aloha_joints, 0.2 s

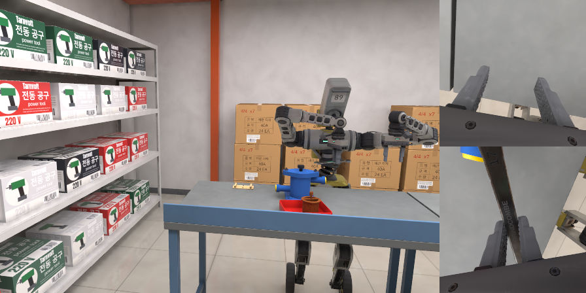R joints 123 13 -95 111 -58 82 -25, 295 16 1029, 0 -1 -100, -88 -48 0, 16. L joints 113 63 -83 114 111 -110 -121, 358 272 1066, 0 0 -100, 7 -100 0, 60. Torso joints 355. Base. Camera 2009 -240 1384, -96 -21 -17, -22 98 1
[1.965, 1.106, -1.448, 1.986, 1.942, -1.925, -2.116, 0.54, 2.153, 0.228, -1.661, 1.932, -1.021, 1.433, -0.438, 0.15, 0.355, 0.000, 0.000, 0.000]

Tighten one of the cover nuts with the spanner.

[1.964, 1.107, -1.448, 1.985, 1.942, -1.925, -2.117, 0.54, 2.129, 0.191, -1.675, 1.916, -1.048, 1.412, -0.441, 0.00, 0.355, 0.000, 0.000, 0.000]
